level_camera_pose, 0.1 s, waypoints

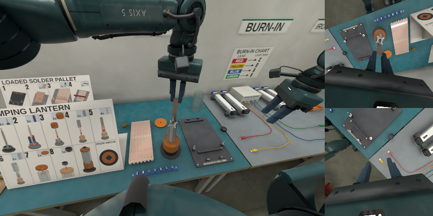R 396 279 291, -18 98 5, 34 1 94, 46. L 47 203 293, 0 100 -1, -94 0 34, 15. Base. Camera 1278, 0 64 77, 100 0 0
R599570323482598505534501594046 L512551323500600499406500534015 B500500500

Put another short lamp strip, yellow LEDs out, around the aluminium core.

L512561323499600501406499534011
